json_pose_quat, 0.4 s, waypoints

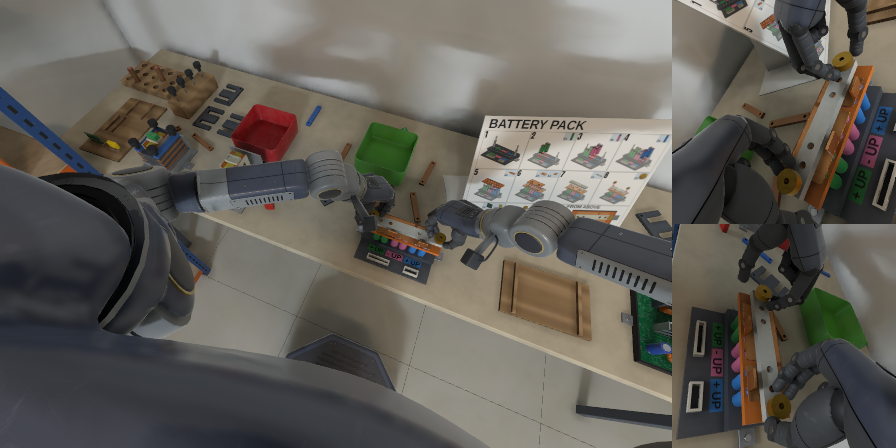R 449 -93 950, 0 -1 -100, 55 84 -1, 25, tips 15 27 124, 23 67 125, 6 66 125, -9 40 66, -22 39 59. L 453 69 947, 0 -1 -100, -79 62 0, 42, tips 16 -9 125, 24 -67 125, 7 -66 125, -10 -40 66, -21 -39 59. Base. Head 22 62. Camera 95 22 1559, 43 17 -88, 37 -93 0
{"right": {"position": [0.449, -0.093, 0.950], "rotation": [0.000, 0.285, 0.958, -0.005], "gripper": 0.025, "thumb": [0.015, 0.027, 0.124], "index": [0.023, 0.067, 0.125], "middle": [0.006, 0.066, 0.125], "ring": [-0.009, 0.040, 0.066], "little": [-0.022, 0.039, 0.059]}, "left": {"position": [0.453, 0.069, 0.947], "rotation": [0.002, 0.436, -0.900, 0.002], "gripper": 0.042, "thumb": [0.016, -0.009, 0.125], "index": [0.024, -0.067, 0.125], "middle": [0.007, -0.066, 0.125], "ring": [-0.010, -0.040, 0.066], "little": [-0.021, -0.039, 0.059]}, "base": [0.000, 0.000, 0.000], "head": [0.380, 1.082]}

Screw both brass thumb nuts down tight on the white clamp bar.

{"right": {"position": [0.449, -0.092, 0.951], "rotation": [0.003, 0.224, 0.975, -0.002], "gripper": 0.019, "index": [0.023, 0.062, 0.125], "middle": [0.006, 0.061, 0.125], "ring": [-0.009, 0.040, 0.065], "little": [-0.021, 0.039, 0.059]}, "left": {"position": [0.453, 0.070, 0.948], "rotation": [0.003, 0.494, -0.869, 0.002], "gripper": 0.026, "thumb": [0.015, -0.021, 0.124], "index": [0.024, -0.061, 0.125], "middle": [0.007, -0.059, 0.125]}, "head": [0.381, 1.082]}
